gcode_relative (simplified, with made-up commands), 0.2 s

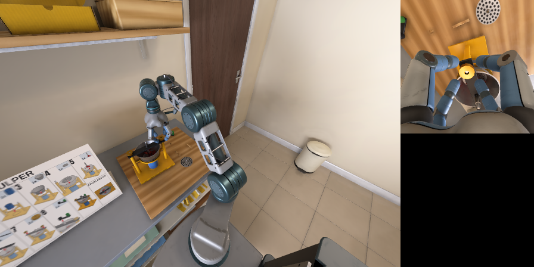R 532 -113 213, 0 0 -100, -38 93 0, 48, tips 0 -33 158, 34 0 157, 0 34 158, -34 0 157. Base. Camera 1 105 699, 54 -52 -66, -70 -72 0

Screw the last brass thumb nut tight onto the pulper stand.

G91 G1 X0.2 Y-0.1 Z-2.7 A0.1 B0.0 C21.5 S40.7
